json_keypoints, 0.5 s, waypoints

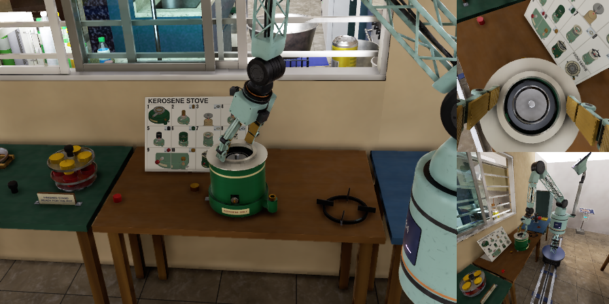R 625 -429 218, 33 -23 -92, -58 -81 0, 133. Base. Camera 439 1021 1041, 13 -86 -50, -99 -12 -5
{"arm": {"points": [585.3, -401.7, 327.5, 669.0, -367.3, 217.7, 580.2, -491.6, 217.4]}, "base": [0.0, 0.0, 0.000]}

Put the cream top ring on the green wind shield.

{"arm": {"points": [585.6, -401.6, 320.8, 668.0, -369.0, 211.0, 581.7, -489.7, 210.7]}, "base": [0.1, 0.0, 0.000]}
